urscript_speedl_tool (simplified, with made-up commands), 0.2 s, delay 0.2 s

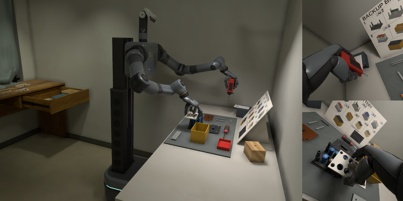R 293 502 1416, 1 100 1, 92 -1 -39, 68, tips 16 3 124, 27 87 125, 6 88 124, -14 42 56. L 642 370 1734, 2 100 1, -98 2 17, 36, tips 13 -21 123, 26 -72 125, 6 -74 125, -14 -67 121. Base. Camera 613, 1 28 96, 100 -3 0

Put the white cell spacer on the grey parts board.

right: speedl(in_tool([-0.211, -0.076, -0.004, 0.03, 0.04, 0.00]), a=5)
right: rq_move(114)
right: set_thumb([0.000, 0.000, 0.000])
right: set_index([0.000, 0.000, 0.000])
right: set_middle([0.000, 0.000, 0.000])
right: set_ring([0.000, 0.000, 0.000])
left: speedl(in_tool([0.000, 0.000, 0.000, 0.00, 0.00, 0.00]), a=5)
left: rq_move(200)
left: set_thumb([0.000, 0.000, 0.000])
left: set_index([0.000, 0.000, 0.000])
left: set_middle([0.000, 0.000, 0.000])
left: set_ring([0.000, 0.000, 0.000])
set_base([0.000, 0.000, 0.00])
